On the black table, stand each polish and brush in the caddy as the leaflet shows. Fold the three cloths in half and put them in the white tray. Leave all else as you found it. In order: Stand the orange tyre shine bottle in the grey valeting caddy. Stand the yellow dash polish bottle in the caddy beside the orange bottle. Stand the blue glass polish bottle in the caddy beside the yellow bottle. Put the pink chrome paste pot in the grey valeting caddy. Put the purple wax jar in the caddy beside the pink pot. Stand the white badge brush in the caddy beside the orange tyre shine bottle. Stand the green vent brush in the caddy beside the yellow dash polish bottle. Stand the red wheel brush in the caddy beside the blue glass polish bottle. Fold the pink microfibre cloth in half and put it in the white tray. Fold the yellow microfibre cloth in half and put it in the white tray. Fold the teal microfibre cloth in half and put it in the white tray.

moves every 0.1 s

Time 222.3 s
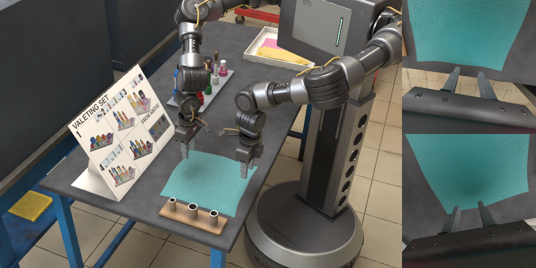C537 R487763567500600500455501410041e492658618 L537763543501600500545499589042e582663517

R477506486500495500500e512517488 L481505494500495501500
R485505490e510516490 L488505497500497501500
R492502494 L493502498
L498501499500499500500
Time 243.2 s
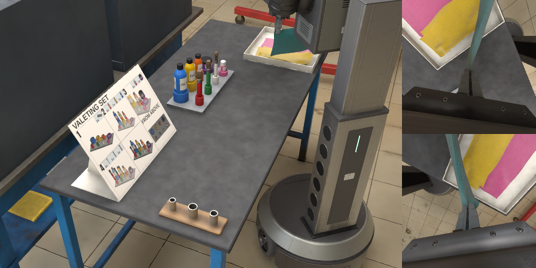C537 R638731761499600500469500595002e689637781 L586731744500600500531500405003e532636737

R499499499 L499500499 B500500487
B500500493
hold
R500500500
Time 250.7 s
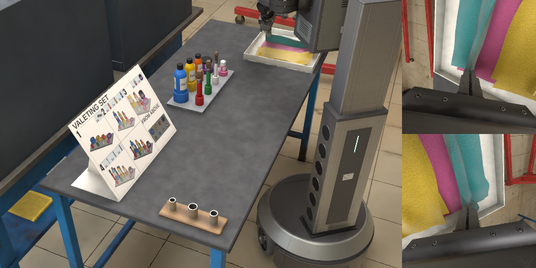C537 R635766785517590540536456582002e664663775 L585766807517590540464544417003e538668742

R494510486502500499500 L493511486502500499500
R495508489 L495508489
R497505493 L497505493
R499502497 L499502496
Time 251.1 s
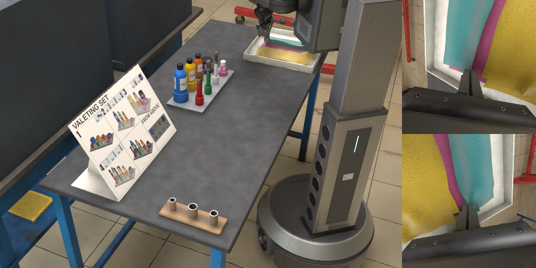C537 R633769781518589542536454582002e660667773 L583769803518589542465545418003e534670740

hold
hold
R500500499
hold
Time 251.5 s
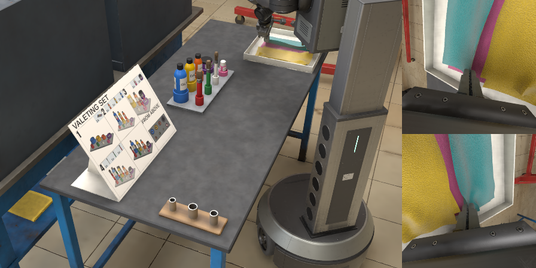C537 R633769781518589542536455582002e660667773 L583769802518589542465545418003e533670740

R500500499500500500522 L500500500500500500521
hold
hold
hold
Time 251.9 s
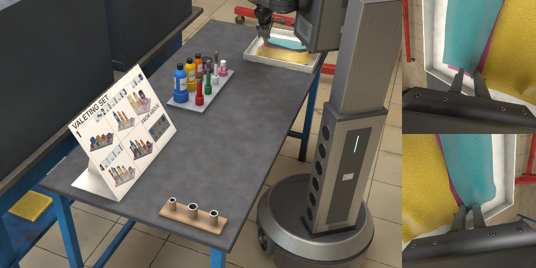C537 R633769780518589542536455582023e660667773 L583769802518589542465545418024e533670740

hold
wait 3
R499498498 L499497497
R498496495499500500500 L498495494
R496491491498500500500 L496490491499500501500
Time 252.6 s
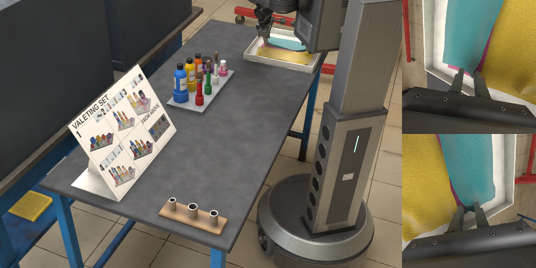C537 R633769780518589541536455582024e660667773 L583768801518589542465545418024e532669739

R495486489497500501500e498486501 L495487489497500501500
R496481490495500502500e501476503 L495481490494500502500e498478502
R497479493493500504500e506468505 L496479492492500503500
R498478495491500504500 L498478494491500504500
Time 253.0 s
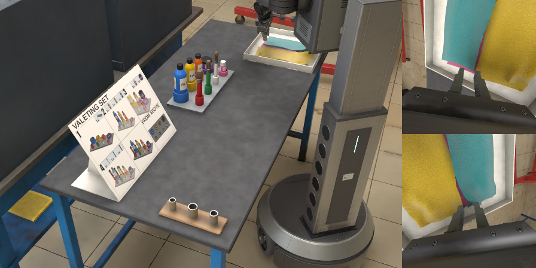C537 R631762776516592536537461584024e660659774 L581762798516592536463539416024e531662740

R499478495491500504500 L499478494491500504500
R498478494491500504500 L499478495491500504500
R498478495491500504500 L498478495491500504500
R497480495491500503500 L497479495492500504500
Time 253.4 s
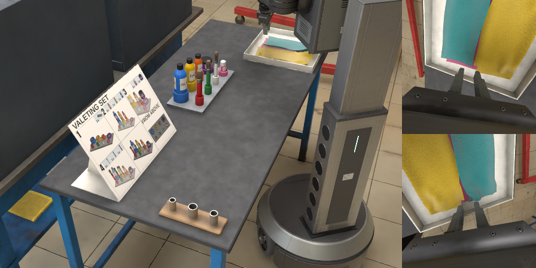C537 R630753774510596524539474588024e667651776 L580753796511596525462527412024e535654742

R498482496493500503500 L498482495493500504500
R498487496495500502500 L499487497494500503500
R499490498496500502500 L499491498
L499495499498500501500
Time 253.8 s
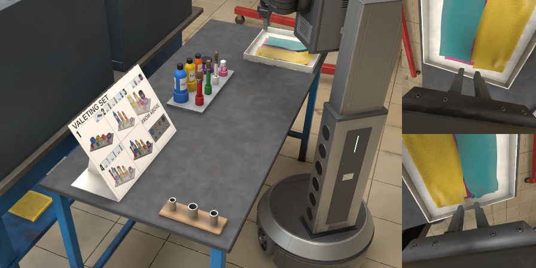C537 R629748772507598516539482590024e672647778 L580748794507598517461518410024e538650743

hold
hold
hold
R502498498500500500540 L500498497499500500540
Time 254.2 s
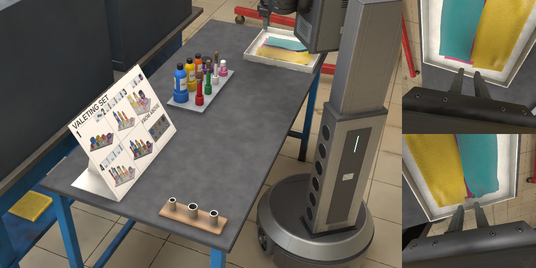C537 R629747772507599516539483590024e673647778 L579747794507598516461517410024e539649743

R504495496499499500540 L500495494499499500540
R507490493499497500540 L500490489498497500540
R510486490498495500540 L499486485498496501540
R512483487497494501540e513484501 L499483481497495501540
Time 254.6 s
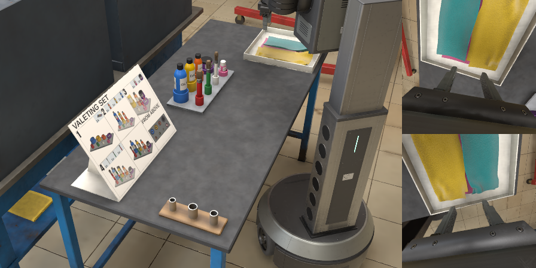C537 R632743770506599514535485592067e676644778 L579743790505599514464515408062e537647742

R513481486497494501540 L499481479497494501540
R514481486497494501536 L499481478496494501540
R514481487496494501500 L499481478496494501500e495482495
R514481487496494501500 L499481477496494501500
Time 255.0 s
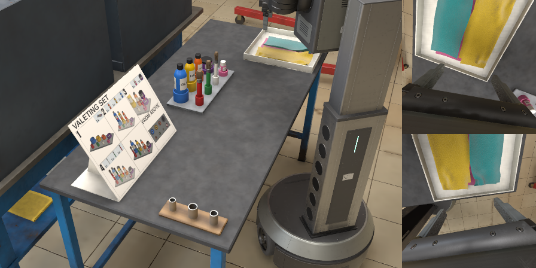C537 R638736764503599510528490596110e682638779 L579736781503599510472510405110e534641740

R514480487496494501500 L499480477497493501500
R513480487497494501500 L499481476496493501500
R513481488497494500500 L500481476496494501500
R513481488496494500500 L499481476496494501500
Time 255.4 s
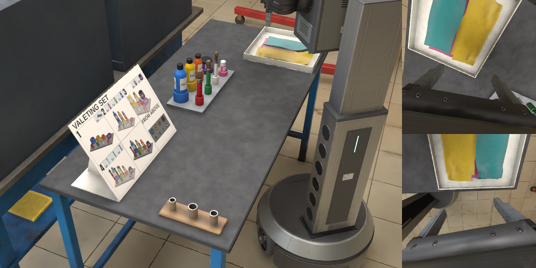C537 R643728759501600506519494598110e689632779 L579728772501600505481506402110e532635738

R513481488496494500500 L499481477496494501500
R512482489496494501500 L500482477496494501500
R510484491497494501500 L501484480497495500500
R508489493498496500500 L500488484498496500500
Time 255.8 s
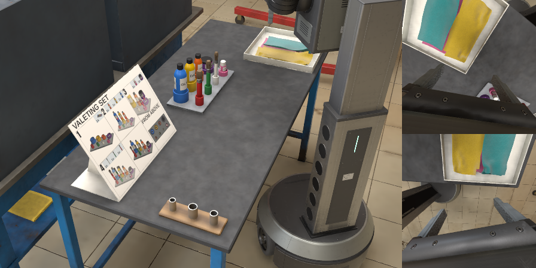C537 R647721755500600501512499599110e697627778 L579722763500600501488501401110e530630735

R505492496499497500500 L499492490498498500500
R502496497 L499496495499499500500
R501499499499500500500 L500499498
hold
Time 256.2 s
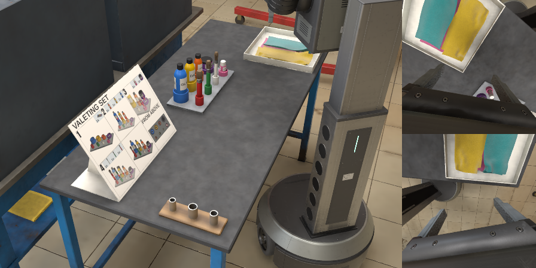C537 R648720754500600500510500599110e698625777 L578720761500600500490500401110e528628734

hold
R500500500
hold
hold
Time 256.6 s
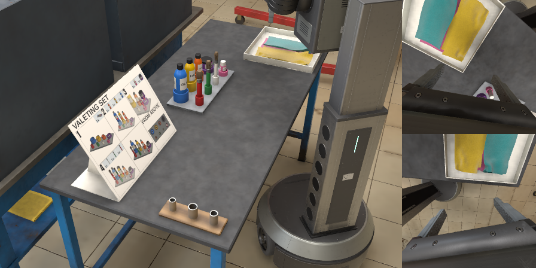C537 R648720754500600500510500599110e699625777 L578720761500600500490500401110e529628734

hold
hold
hold
hold
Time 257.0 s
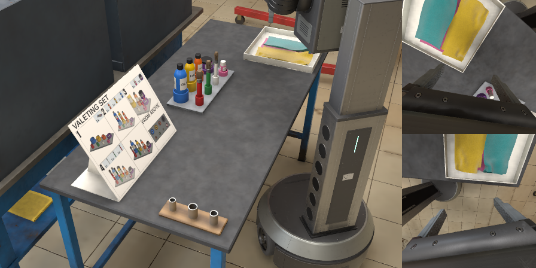C537 R648720754500600500510500599110e699625777 L578720762500600500490500401110e529628734

done
